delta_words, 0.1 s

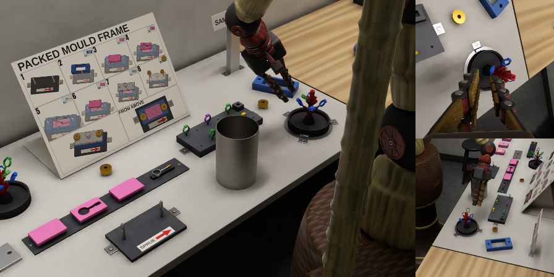R 195 805 1319, 43 86 29, 79 -51 33, 18. Camera 1739, 0 59 81, 100 1 0

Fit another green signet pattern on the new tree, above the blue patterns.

R left 18 down 4 away 7 cw 9 tipleft 4
